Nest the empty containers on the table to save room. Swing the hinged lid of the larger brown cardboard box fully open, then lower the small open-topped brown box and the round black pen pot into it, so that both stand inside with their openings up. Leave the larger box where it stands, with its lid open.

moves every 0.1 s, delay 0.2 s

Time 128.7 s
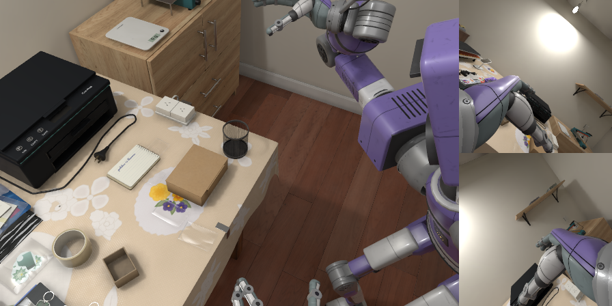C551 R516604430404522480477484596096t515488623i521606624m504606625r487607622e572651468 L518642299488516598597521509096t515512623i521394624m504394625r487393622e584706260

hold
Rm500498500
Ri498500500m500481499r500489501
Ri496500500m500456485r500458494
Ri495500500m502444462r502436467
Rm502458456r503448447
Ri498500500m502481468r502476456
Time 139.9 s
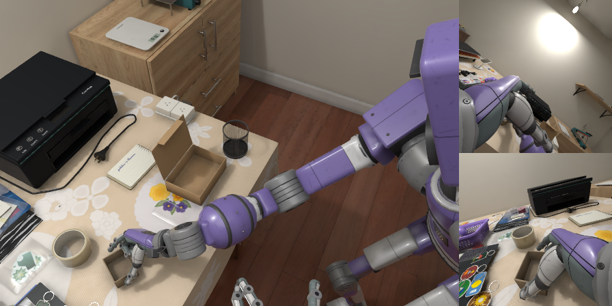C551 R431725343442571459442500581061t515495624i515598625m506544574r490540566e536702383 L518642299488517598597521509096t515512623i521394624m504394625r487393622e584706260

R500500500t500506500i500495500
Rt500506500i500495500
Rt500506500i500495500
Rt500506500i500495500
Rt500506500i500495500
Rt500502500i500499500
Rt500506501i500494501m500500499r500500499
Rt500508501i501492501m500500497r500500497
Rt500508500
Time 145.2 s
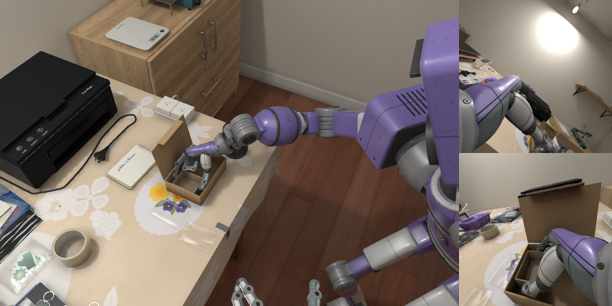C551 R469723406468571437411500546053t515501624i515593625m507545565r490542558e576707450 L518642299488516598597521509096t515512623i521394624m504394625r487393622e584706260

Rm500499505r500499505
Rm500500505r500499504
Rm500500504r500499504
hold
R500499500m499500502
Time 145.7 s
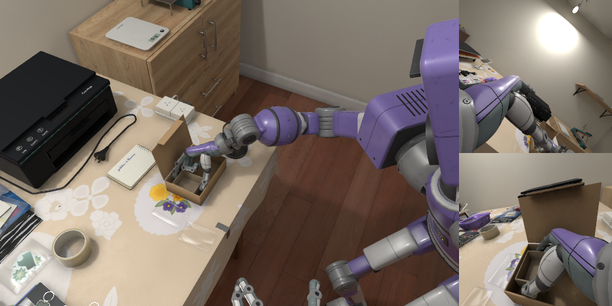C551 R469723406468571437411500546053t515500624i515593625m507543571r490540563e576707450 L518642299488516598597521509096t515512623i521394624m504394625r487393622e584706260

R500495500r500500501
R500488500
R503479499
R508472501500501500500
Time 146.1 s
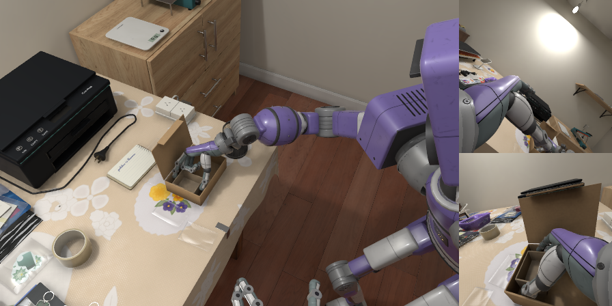C551 R469723406468571437411500546053t515500624i515593625m506543574r490540566e576706450 L518642299488516598597521509096t515512623i521394624m504394625r487393622e584706260

R515471508498504502500
R522471516497508504500
R528476524496510505500
R531480531495512506500
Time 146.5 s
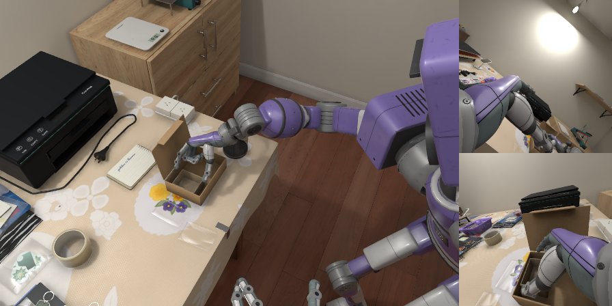C551 R472712407465569437412499548053t515500624i515593625m506543574r490540566e577704453 L518642299488516598597521509096t515512623i521394624m504394625r487393622e584706260

R532485535495514506500
R533488537496514505500
R532491537498513504500
R533494539498512504500
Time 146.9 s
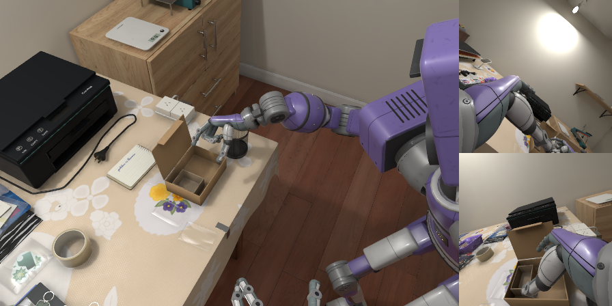C551 R486701422446561441424496565053t515500624i515593625m506543574r490540566e597710451 L518642299488516598597521509096t515512623i521394624m504394625r487393622e584706260

R533497537499510503500
R534498536501509501500
R531499531502507501500e534496493
R525500524501505501500
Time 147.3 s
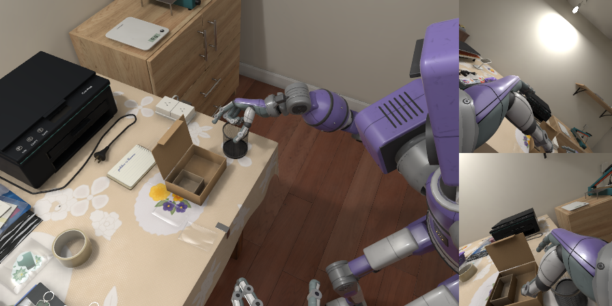C551 R498699436435557449435494576053t515500624i515593625m506543574r490540566e610713447 L518642299488516598597521509096t515512623i521394624m504394625r487393622e584706260

R517500517501504500500
R509500509
R504501504
hold
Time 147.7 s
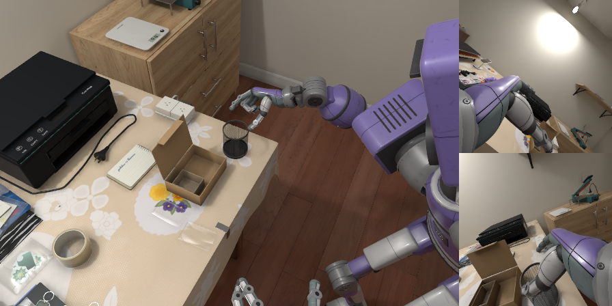C551 R509698448431557456442492581053t515500624i515593625m506543574r490540566e622711444 L518642299488516598597521509096t515512623i521394624m504394625r487393622e584706260

R500500500
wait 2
Rm500500501
Rt500497501i502504501m500501512r500499505
Rt500493500i504508500m499511532r499502526
Rt500490499i506510499m498539547r498529551
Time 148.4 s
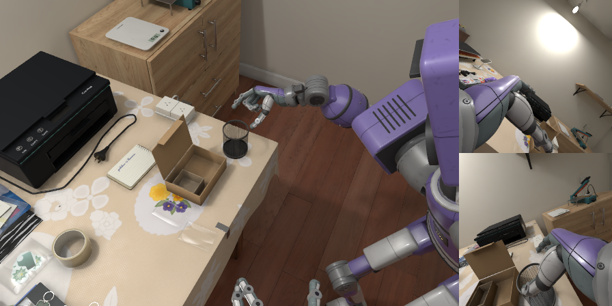C551 R509698449431557456442492581053t515500624i515593625m506543574r490540566e623711444 L518642299488516598597521509096t515512623i521394624m504394625r487393622e584706260

Rt500491498i505508498m498559538r498557549
Rm499552519r499558529
Rm500525502r499542506
Rm500510499r500518498
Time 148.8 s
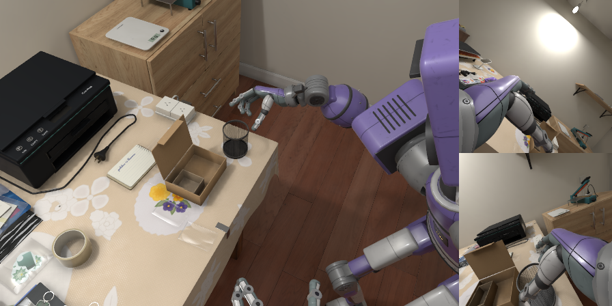C551 R509698449431557456442492581084t515491624i520604625m504577623r488564616e623711444 L518642299488516598597521509096t515512623i521394624m504394625r487393622e584706260

Rr500509498
hold
hold
R496512497t500503501i500496501m500496500r500496500
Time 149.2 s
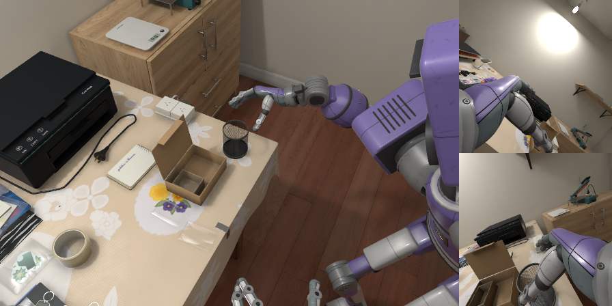C551 R509698449431557456442492581096t515488623i521606624m504605625r488605622e623711444 L518642299488516598597521509096t515512623i521394624m504394625r487393622e584706260

R491524494
R489529493i500497501
R490526494
R492520495
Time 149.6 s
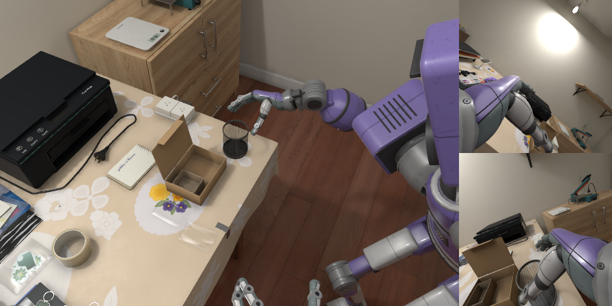C551 R508703447431557456442492581096t515490623i521603625m504603625r488604621e622713442 L518642299488517598597521509096t515512623i521394624m504394625r487393622e584706260

R494514496
R496508498
hold
R500500500
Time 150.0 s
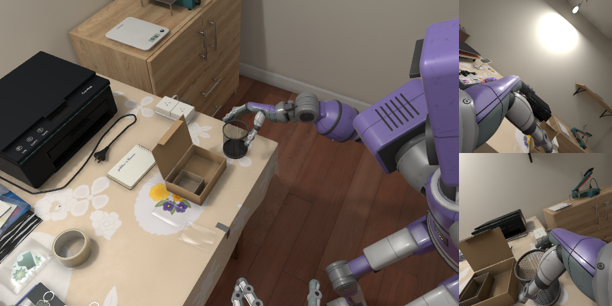C551 R504712445431557456442492581096t515491624i521602625m504602625r488603621e621717438 L518642299488517598597521509096t515512623i521394624m504394625r487393622e584706260

Rt500505501i500495501m500497500r500497500
Rt500507501i500493501m500495500r500494500
Ri500494500m500495500
Rt500505500i500496500m500495500r500494500
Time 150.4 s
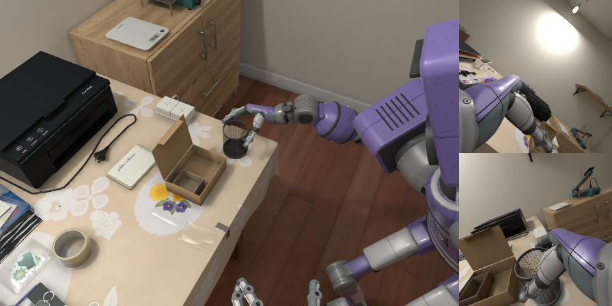C551 R504713445431557456442492581089t515495624i521598626m504600625r488600621e621717437 L518642299488516598597521509096t515512623i521394624m504394625r487393622e584706260

Rt500503500i500497500m500495500r500494500
Rt500503500i500495500m500495500r500494500
Rt500504500m500495500r500494500
Ri500501500m500495500r500494500
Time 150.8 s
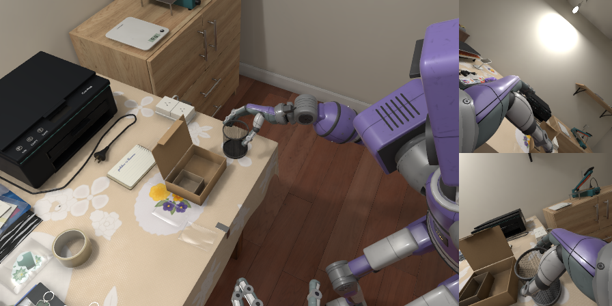C551 R504713445431557456442492581079t515500625i521594626m504594625r488593621e621717437 L518642299488516598597521509096t515512623i521394624m504394625r487393622e584706260

Rt500499500m500495500r500495500
Rt500503500i500497500m500499500r500498500
Rt500509501i500493500m500498500
Rt500516501i500491500m500498500
hold
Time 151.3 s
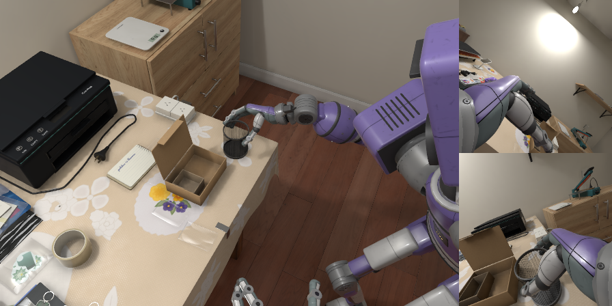C551 R504713445431557456442492581075t515500624i521590625m504591625r488587621e621717437 L518642299488516598597521509096t515512623i521394624m504394625r487393622e584706260

Ri499493501m500496500r500497500
hold
Ri499492500
Ri500492500
R500499500
R500492500
R499482499
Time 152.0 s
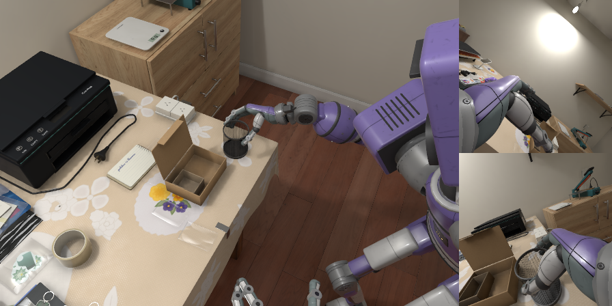C551 R504713445431557456442492581074t515501625i521590625m503591625r488587621e621717438 L518642299488516598597521509096t515512623i521394624m504394625r487393622e584706260

R494472494500499500500
R488466488501498500500
R480467480501496500500
R474472473500495500500
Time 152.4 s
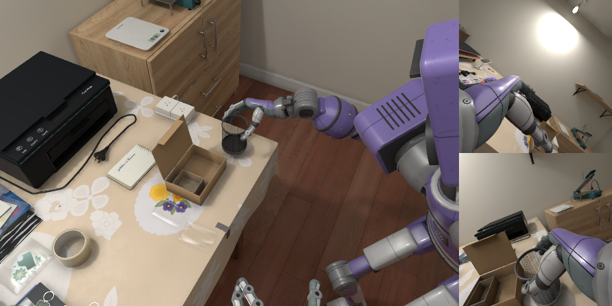C551 R502704443431557456441492580074t515501625i521590625m503591625r488587621e617716440 L518642299488516598597521509096t515512623i521394624m504394625r487393622e584706260

R468482468500493500500
R467492467500492500500
R470500471500493501500e469493506
R475503477500494501500
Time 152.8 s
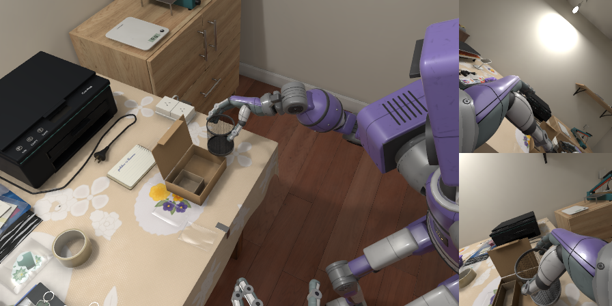C551 R488694429436558449433492574074t515501625i521590625m503591625r488587621e597713448 L518642299488517598597521509096t515512623i521394624m504394625r487393622e584706260

R483503483500495500500
R490502490500497500500
R496501496
hold
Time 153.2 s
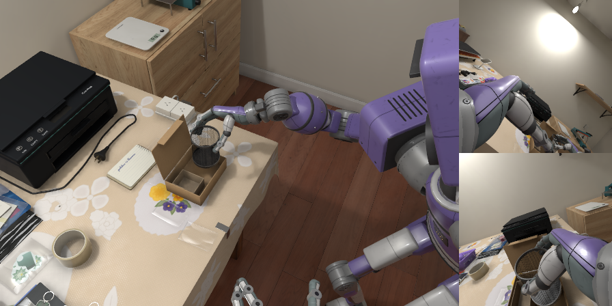C551 R481695421440558445429491569074t515501625i521590625m503591625r488587621e590711450 L518642299488517598597521509096t515512623i521394624m504394625r487393622e584706260

hold
hold
R500500500
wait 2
R498508501
R497516502499500500500
R498523502
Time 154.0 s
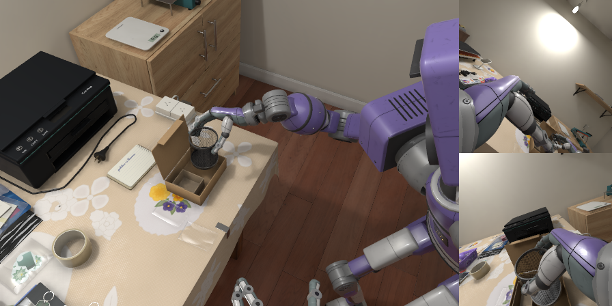C551 R480696421440558445428491569074t515501625i521590625m503591625r488587621e589711449 L518642299488516598597521509096t515512623i521394624m504394625r487393622e584706260

R499525501
R499525500
R500521500
R500516500
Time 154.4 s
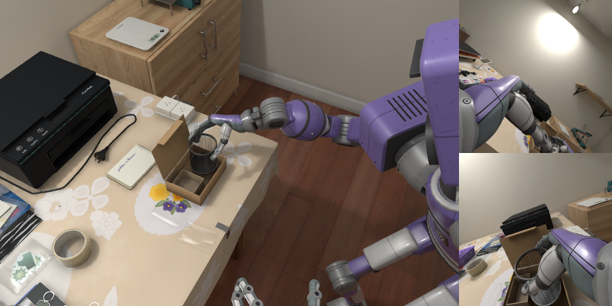C551 R479705421440557444428492569074t515501625i521590625m503591625r488587621e592714446 L518642299488517598597521509096t515512623i521394624m504394625r487393622e584706260

R500510500
R500505500
hold
hold
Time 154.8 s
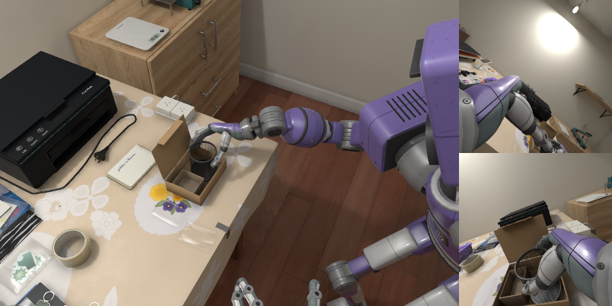C551 R479712421440557444428492569074t515501625i521590625m503591625r488587621e595716444 L518642299488517598597521509096t515512623i521394624m504394625r487393622e584706260

Rt500510501i500494501m501497500r500498500
Rt500503500i500498500m500499500r500499500
Rt500499500i500501500m500501500r500501500
Rt500499500i500501500m500502500r500502500
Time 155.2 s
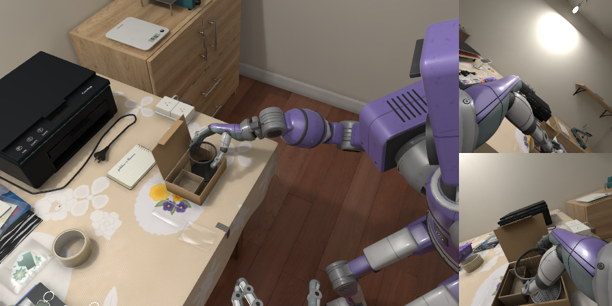C551 R479712421440557444428492569076t515500625i521591626m504591625r488587621e595717444 L518642299488516598597521509096t515512623i521394624m504394625r487393622e584706260

Rt500499500i500502500m500502500r500503500
Rt500498500i500502500m500503500r500503500
Rt500494500i500507500m500507500r500507500
Rt500494500i500508500m500507500r500511500
Rt500497500
Rr500506500
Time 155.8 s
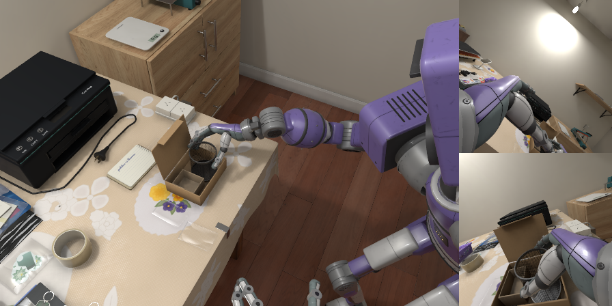C551 R479712421440557444428492569087t515495625i521597626m504597625r488593621e595717444 L518642299488516598597521509096t515512623i521394624m504394625r487393622e584706260

R501499500
R504495503
R509489507
R516481511
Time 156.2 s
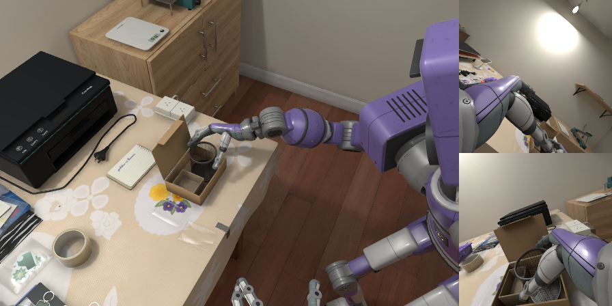C551 R480711422440557444428492569092t515494625i522601625m504600625r488601622e595716444 L518642299488516598597521509096t515512623i521394624m504394625r487393622e584706260

R523474514
R531469513
R537467512
R541469513e532487508
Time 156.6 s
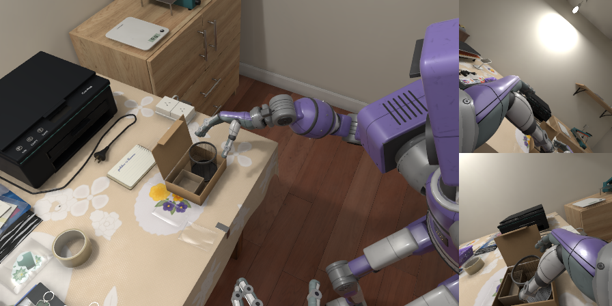C551 R488703427440557445428492569092t515494625i521601625m504600625r488601622e600713448 L518642299488516598597521509096t515512623i521394624m504394625r487393622e584706260

R542472515
R534479512
R524486509
R512493505
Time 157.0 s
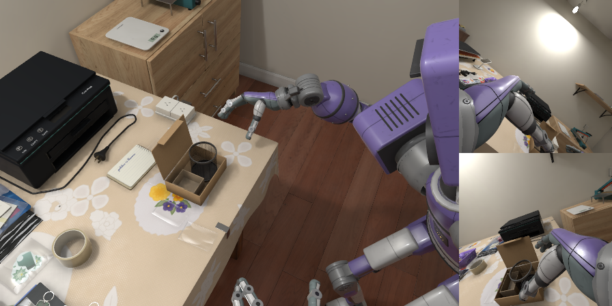C551 R506689433440557445428491569092t515494625i521601625m504600625r488601622e615707451 L518642299488516598597521509096t515512623i521394624m504394625r487393622e584706260

R504497502
R500500501
hold
hold
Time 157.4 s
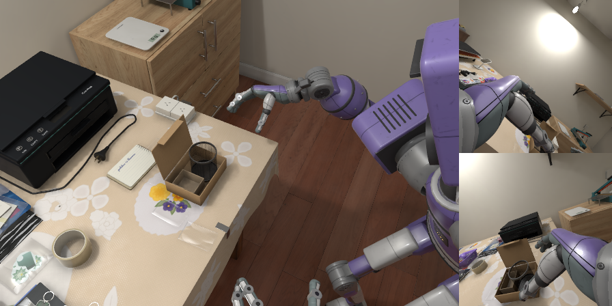C551 R509687434440557444428492569092t515494625i521601625m504600625r488601622e617707451 L518642299488516598597521509096t515512623i521394624m504394625r487393622e584706260

hold
hold
hold
hold
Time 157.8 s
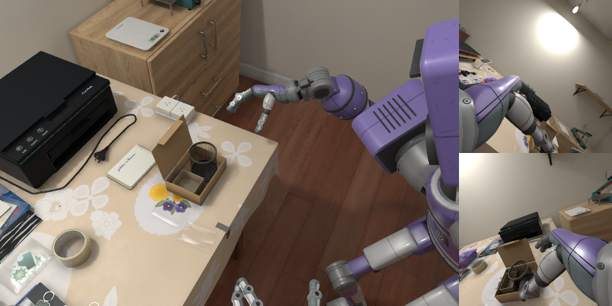C551 R509687435440557444428492569092t515494625i521601625m504600625r488601622e617707451 L518642299488516598597521509096t515512623i521394624m504394625r487393622e584706260

hold
hold
hold
hold
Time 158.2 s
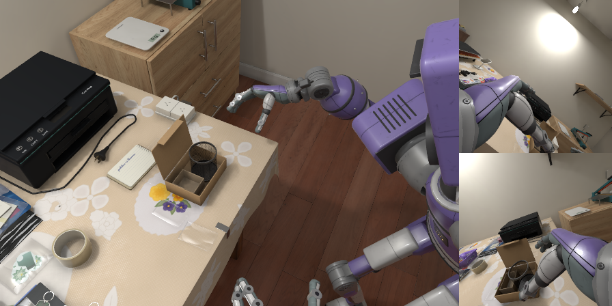C551 R509687435440557444428492569092t515494625i521601625m504600625r488601622e617707451 L518642299488516598597521509096t515512623i521394624m504394625r487393622e584706260

done
